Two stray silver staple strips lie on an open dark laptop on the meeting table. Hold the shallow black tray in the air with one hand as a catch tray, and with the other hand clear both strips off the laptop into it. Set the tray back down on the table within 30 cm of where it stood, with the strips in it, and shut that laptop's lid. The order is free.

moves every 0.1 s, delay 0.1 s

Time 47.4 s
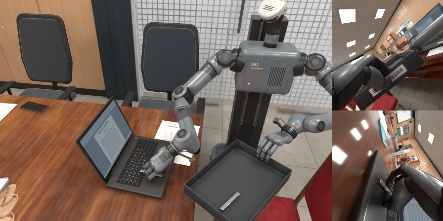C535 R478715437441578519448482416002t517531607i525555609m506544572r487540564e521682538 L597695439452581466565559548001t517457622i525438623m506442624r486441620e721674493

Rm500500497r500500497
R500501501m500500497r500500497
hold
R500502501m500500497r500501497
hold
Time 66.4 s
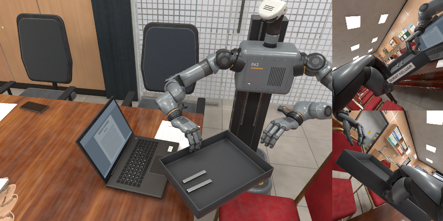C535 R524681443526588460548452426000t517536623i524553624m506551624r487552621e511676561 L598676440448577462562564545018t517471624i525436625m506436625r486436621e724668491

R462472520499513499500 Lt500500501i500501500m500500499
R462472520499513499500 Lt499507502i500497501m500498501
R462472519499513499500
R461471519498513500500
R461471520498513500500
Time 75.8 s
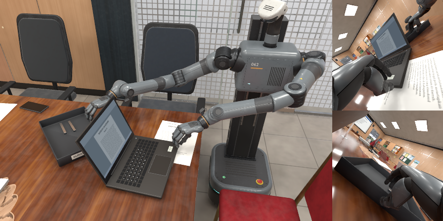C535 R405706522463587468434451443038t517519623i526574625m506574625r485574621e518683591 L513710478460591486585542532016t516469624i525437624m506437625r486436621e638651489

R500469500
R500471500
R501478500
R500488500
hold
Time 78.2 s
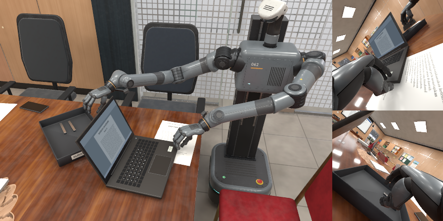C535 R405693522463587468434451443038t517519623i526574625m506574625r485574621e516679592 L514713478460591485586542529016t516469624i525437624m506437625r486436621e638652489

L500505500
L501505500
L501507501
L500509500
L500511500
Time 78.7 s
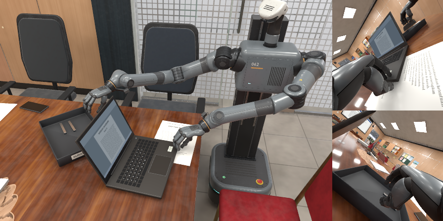C535 R406692522463587468434451443038t517519623i526574625m506574625r485574621e516679592 L514714478460590485586543529017t516469624i525437624m506435624r486436621e638653489

L499501499500500500500m500502501
L499501500500500499500i500500501
Lm500502500
L501502501
hold
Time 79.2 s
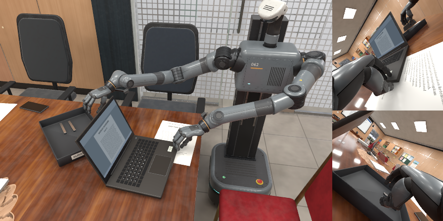C535 R405693522463587468434451443038t517519623i526574625m506574625r485574621e516679592 L514714478459590485585543528016t516470624i525436625m506437625r486436621e638653489

Lm500502500
hold
Rt512505501i501510500m500503501r500501500
Rt538523495i503531497m500521503r499512501
Rt551544480i505549487m500546499r498527500
Rt539560463i506553475m500560486r495555487
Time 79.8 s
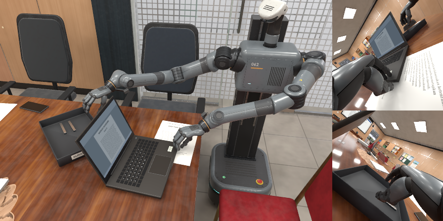C535 R405693522463587468434451443043t544531623i528595624m506588628r484581622e516679592 L514714478459590485586543528017t516470624i525437625m506436625r486436621e638653489

Rt504563456m500553476r495554478
Rt488542470i502516487m500529481r497533483
Rt487519487r498516487
Rt494505497i499494504m500499500r499506494 Lm500503500
Rt500499500i497474512m500483510r501495503
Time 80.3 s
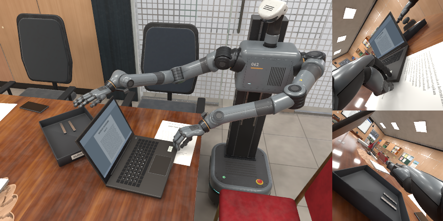C535 R405693522463587468434451443027t562600576i533639601m506648606r479641601e516679592 L514714478459590485586543528016t516470624i525437625m506436625r486436621e638653489

Rt503496502i495455509m500459513r503470514
Rt504496503i496453498m500450505r505449510
Rt505496503i497471494m500459496r504453500
Rt503497502r503469492 Lm500502499
Ri500496497m500491496
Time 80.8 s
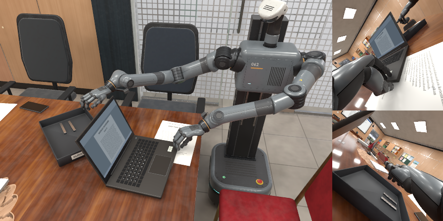C535 R405693522463587468434451443000t566596579i527584607m506591614r484588610e516679592 L514714478459590485586543528016t516470624i525437625m506437625r486436621e638653489

Ri500498498m500496497
R500499500r500498499
R502491498499503500500 L499502501m500503499
R504482496499507501500 L498502501
R504477495499509502500 L497502502500500499500
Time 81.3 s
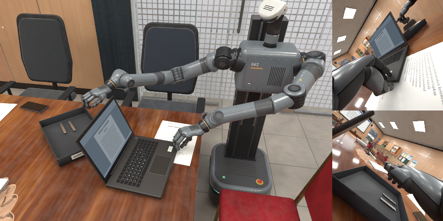C535 R406690522462587468432450446000t567595579i527581605m506585611r484579606e516679592 L514714478460590485586543528016t516470624i525437625m506437624r486436621e638653489

R505473495498511502500 L496502502
R505470495497512502500 L497503502
R505469494497512502500 L498503501m500499501
R506466493498513502500 L499504501
R507466492498515502500 L499505501m500498502
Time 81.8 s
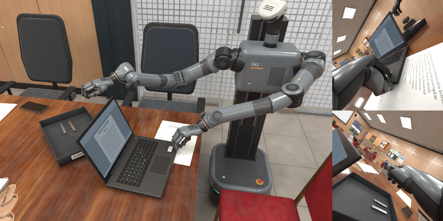C535 R408674519452584474424446463000t567595579i527581605m506585611r484579605e517684587 L512714478460590484586543528015t516470624i525437625m506440623r486436621e636653490

R509471488497516502500 Lm500497502
R513478483497516502500e498501478 L499506501m500497503
R517489477498516502500 L499506501501500499500m500496503
R521500473498516502500
R523509471497515502500 Lm500495503
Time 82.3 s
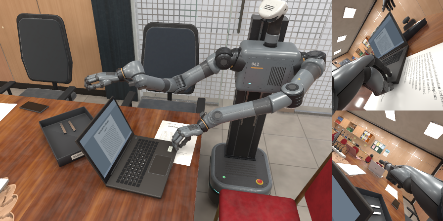C535 R416662511443581486419442490000t567595579i527581605m506585611r484579605e516685575 L513714478460590484586543529015t516470624i525437625m506439623r486436621e636653491

R522513472497514502500 Lm500495504
R522516475498511502500 Lm500494504
R522519480499508501500e508509488
R521521487500504500500e508510497 Lm500493504
R519521492e510511502
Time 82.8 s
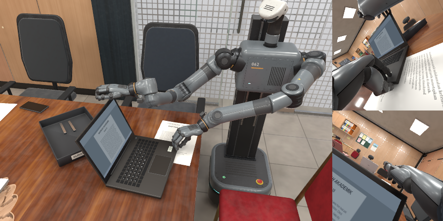C535 R429669498438578496422438510000t567595579i527581605m506585611r484579605e521691563 L513714478460590484586543529015t516470624i525437625m506439624r486436621e636653491

R519513494e509509502 Lm500493504
R520504494500500499500e506506500 Lm500494503
R518499495 Lt501500500
R518496494i500496499
R517495494i499494498
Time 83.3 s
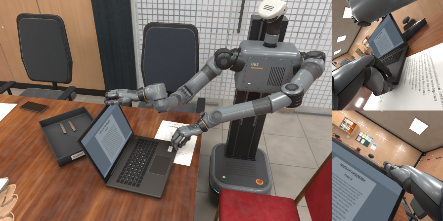C535 R439673495439579496421439511000t567595579i528586606m506585611r484579605e525695563 L512714478460590484586543529018t516470624i525437625m506436625r486436621e636653491

R514497495i499492498 L500506501t501499500m500496502
R509499495i499491498 L500506500m500497502
Ri499491498 Lm500498502
R502501497501499500500i499491497 Lt501499500
R501501498i499491497 Lm500499502
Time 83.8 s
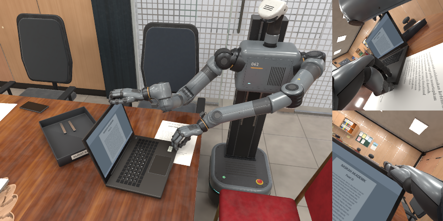C535 R443671494439579496421440511000t567595579i528584605m506585611r484579605e526696562 L512714478460590484586543529018t516470624i525437625m506435625r486436621e636653491

Ri499491497
R503501497i499491498 Lm500499501
R510499497501497500500 Lt502498500m500500501
R520498495501495499500
R530498494501490498500
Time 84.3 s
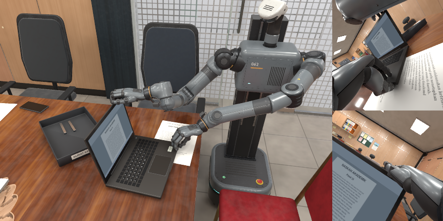C535 R446671493440580495420440509000t567595579i527581604m506585611r484579605e526696562 L512714478460590484586543529018t516470624i525437625m506435625r486436621e636653491

R537499493502485498500e508508516 Lm500501501
R536502494503484498500e507508518 Lt502498499
R533505494503484497500e508508517
R530507494502485497500e509507516 Lm500502500
R530510494502486498500e509507516
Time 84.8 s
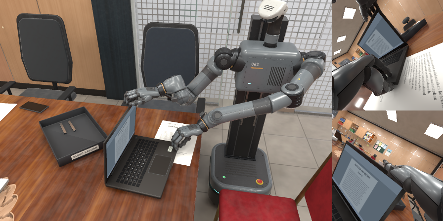C535 R464670490447583483418444486000t567595579i527580604m506585611r484579605e530700568 L512714478460590484586543528018t517470623i525437625m506435625r486436621e636653491

R529512495503486498500 Lt502497500m500503500
R527514495503485498500i499494499
R525516495503485498500 Li500501499
R525517495503485498500i500495499 Lm500504500
R523519495503485498500
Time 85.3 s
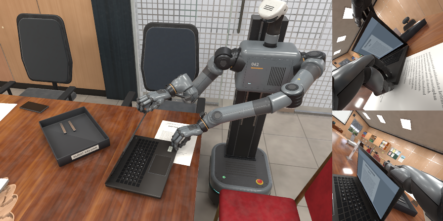C535 R478676487455585473423448464000t567595579i527580604m506585611r484579605e535704577 L512714478460590484586543528017t517470624i525437625m506435625r486436621e636653491

R522521495503485498500 Lm500505499
R520523495504486498500i500495500
R518525496504486498500
R516527496504485498500i500496500 Lm500506499
R514527496504485498500 L502505500
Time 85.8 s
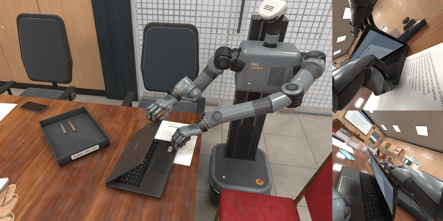C535 R490686485466588467433453443000t567595579i527580604m506585611r484579605e540705587 L512714478460590484586543528017t517470624i525438624m506435625r486436621e636653491

R511526497503487498500e502494521 L515499496t502497499
R509524497503489499500i500497500 L531493491m500508498
R508523497503491499500i500498501 L543491488t499501500m500505498
R508523498503493499500i500499501 L548493488m500498500
R507524498502495500500 L550495487m500496501
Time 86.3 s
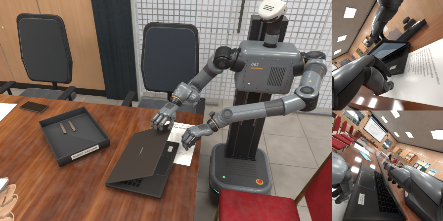C535 R495698483474590465445456428000t567595579i527579604m506585611r484579605e542703596 L526712475460590485586543529012t518468623i525438624m506442624r486436621e648651482

R506524498i500500501 L549495487m500496501
R505525498i500500502 L550496487t499501500
R504525498i500501502 L550496488
R503524499 L543496489
R501522499i500501502 L534497491
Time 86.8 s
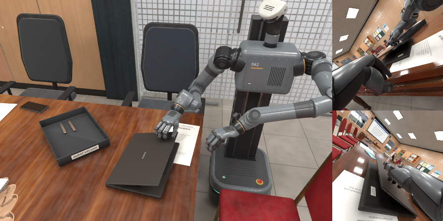C535 R499708482475590464448456427000t567595579i527579604m506585611r484579605e547704599 L553709467460590485586543529015t517469623i525438624m506437625r486436621e675648473

R500521499i500501502 L520499495
R499519499i500501502 L507501498
R499514500
Ri500501501 L499500499
R498506500
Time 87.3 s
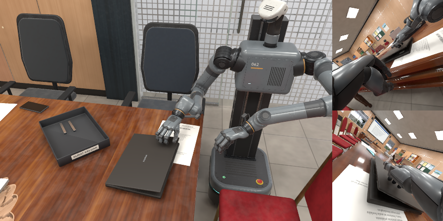C535 R499715482475590464448456427000t567595579i527581605m506585610r484579605e552706599 L561708466461591485586542529015t517469623i525438624m506437625r486436621e684646472

Rm500499501
hold
Ri500501500
L499501499
L498502499
Ri500499499m500499502
hold
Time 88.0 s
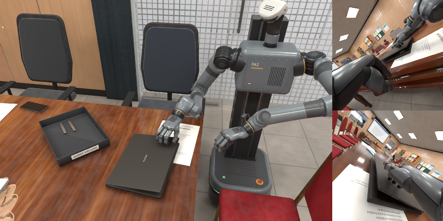C535 R499715482475590464448456426000t567595579i527582605m506585610r484579605e552706599 L560709465461591485586542529015t517469623i525438624m506437625r486436621e683645472

hold
Rm500499502
R498507500
R498509500
R498510500
R498510500
R498510500m500499502
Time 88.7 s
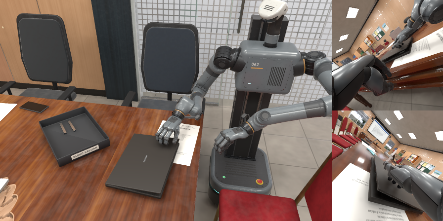C535 R499716482475590464448456426000t567595579i527581604m506585611r484579605e552706599 L560709465461591485586542529015t517469623i525438624m506437625r486436621e683646472

R498509500
R498509500
R498510500
R498510501
R498509501
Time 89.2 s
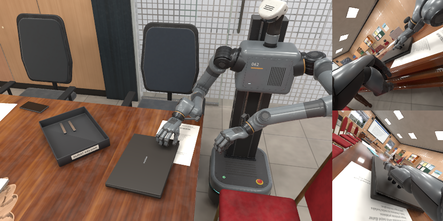C535 R500718482475590464448456426000t567595579i527581604m506585611r484579605e553706599 L560709465461591485586542529015t517469623i525438624m506437625r486436621e683646472

R498509500m500499501
R498510500
R498510500
R498511500
R497513500
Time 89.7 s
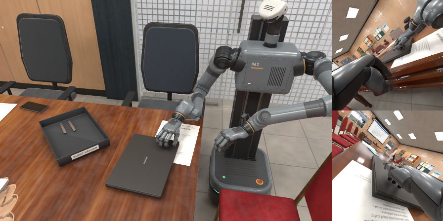C535 R500719482474590464449455427000t567595579i527581604m506586610r484579605e554707599 L560709465461591485586542529015t517469623i525438624m506437625r486436621e683646472

R497514500
R498515501m500498503
R498501500501500498500
Rm500496504
hold
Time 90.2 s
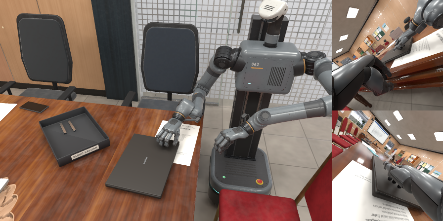C535 R500719482474589463449455427000t567595579i527581604m506585611r484579605e555707600 L560709465461591485586542529015t517469623i525438624m506437625r486436621e683646472

Rm500499501
hold
hold
R498504500502500498500e489494503
Rm500499500e476486509
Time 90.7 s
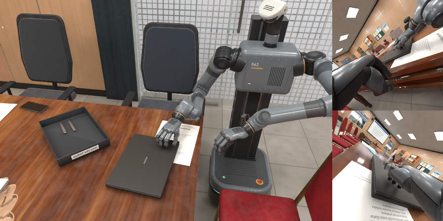C535 R499719482475590463449455427000t567595579i527581604m506584611r484579605e554707599 L560709465461591485586542529015t517469623i525438624m506437625r486436621e683646472

R499505500e470480512
Re469477512
R500505501e469475510
Rm500499501e469473508
R500505500501500498500e470472505
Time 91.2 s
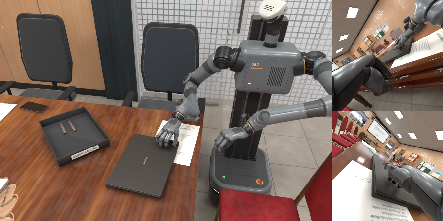C535 R499719482474590464448456427000t567595579i527581604m506586611r484579605e540696605 L560709465461591485586542529015t517469623i525438624m506437625r486436621e683646472

R500501500e475475503 Lt500505500i501494500m500494500r500495500
R500491500 Lt500511500i501489500m500489500r499490500
R501480500 Lt500516500i501484500m500484500r499485500
R501470502501499500500 Lt500518500i502483500m500483500r499484500
R504466505m500501499 Lt500518500i502483500m500483500r498483500
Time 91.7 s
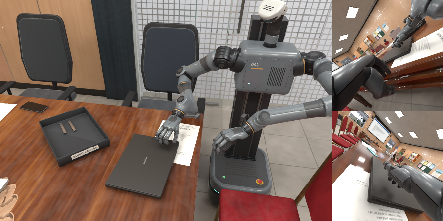C535 R499713482476590465447457427000t567595579i527581604m506584612r484579605e529686607 L560709465461591485586542529042t517482624i526424624m506424625r485424621e683646472

R508463509e491481507 Lt500518500i502483500m500483500r498482500
R510464511e493481509 Lt500516500i502484501m500483500r499485500
R510467512 Lt500517498i501487500m500483500r499484500
R509471511 Li501492499
R507475510e493476509 Li501495498r499493500
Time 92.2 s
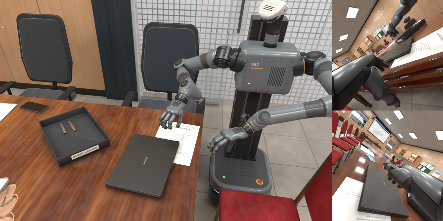C535 R504694488476591465448457426000t567595579i527581604m506585611r484579605e525676612 L560709465461591485586542529096t516509623i529398625m506396625r482397622e683646472

R506483507e487463509
R504493503e491474504
hold
hold
R500500500
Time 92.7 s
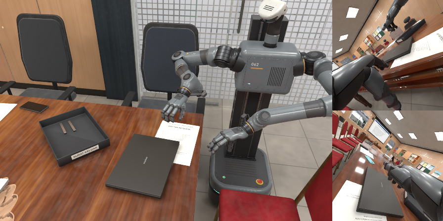C535 R506688490476590465448457426000t567595579i527581604m506585611r484579605e521665615 L560709465461591485586542529096t516513622i529398625m506393625r482393621e683646472

hold
hold
L501499501
hold
hold
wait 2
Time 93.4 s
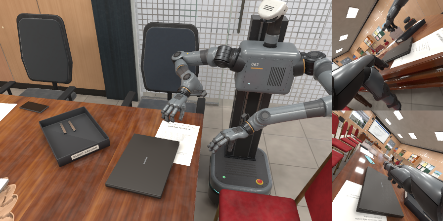C535 R506687490476590465448457426000t567595579i527581604m506585611r484579605e522665615 L560709465461591485586542529096t516513622i529398625m506393625r482393621e684646472

hold
hold
hold
hold
hold
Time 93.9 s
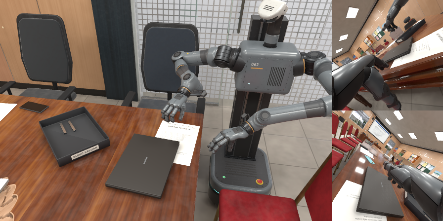C535 R506687490476590465448457426000t567595579i527581604m506585611r484579605e522665615 L560709465461591485586542529096t516513622i529398625m506393625r482393621e684645472

hold
hold
hold
hold
hold
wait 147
done
